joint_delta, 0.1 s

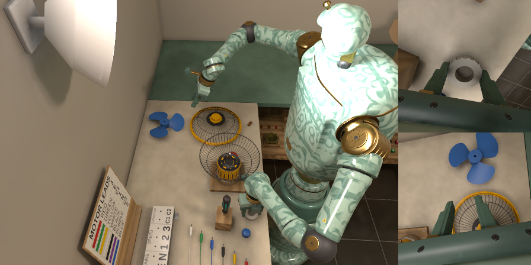R joints 75 56 -79 113 -151 92 34, 511 -269 1011, 42 -2 -91, -6 -100 0, 36. L joints 46 47 -82 116 -162 96 134, 319 195 816, 0 1 -100, -100 -3 0, 54. Torso joints 391. Base. Camera 552 761 1964, -4 -66 -75, -100 8 -2

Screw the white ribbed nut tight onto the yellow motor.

R500500500501500500500500 L503519503526503508500490 B500500500
